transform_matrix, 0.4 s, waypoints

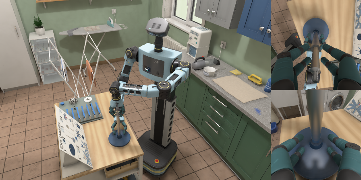R 516 -11 45, 64 58 -50, 67 -74 0, 55, tips 19 -36 131, 19 36 131, -19 36 131, -19 -37 131. L 518 -12 236, 0 0 -100, 73 -68 0, 30, tips 19 23 131, 19 -24 131, -19 -20 131, -19 20 131. Base. Camera 1239 735 1155, -64 -52 -57, -63 78 -1
right matrix: 0.368 0.671 0.644 0.516 0.332 -0.742 0.583 -0.011 0.869 -0.001 -0.495 0.045; gripper: 0.055; thumb: 0.019 -0.036 0.131; index: 0.019 0.036 0.131; middle: -0.019 0.036 0.131; ring: -0.019 -0.037 0.131
left matrix: 0.684 0.729 -0.001 0.518 0.729 -0.684 0.000 -0.012 -0.001 -0.001 -1.000 0.236; gripper: 0.030; thumb: 0.019 0.023 0.131; index: 0.019 -0.024 0.131; middle: -0.019 -0.020 0.131; ring: -0.019 0.020 0.131
base: 0.000 0.000 0.000

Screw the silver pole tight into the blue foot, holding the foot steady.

right matrix: 0.377 0.669 0.641 0.516 0.330 -0.744 0.582 -0.012 0.866 -0.008 -0.500 0.040; gripper: 0.056; index: 0.019 0.037 0.131; middle: -0.019 0.040 0.132; ring: -0.019 -0.035 0.131
left matrix: 0.001 1.000 -0.002 0.532 1.000 -0.001 -0.001 -0.016 -0.001 -0.002 -1.000 0.235; gripper: 0.029; thumb: 0.019 0.022 0.131; index: 0.019 -0.023 0.131; middle: -0.019 -0.023 0.131; ring: -0.019 0.023 0.131
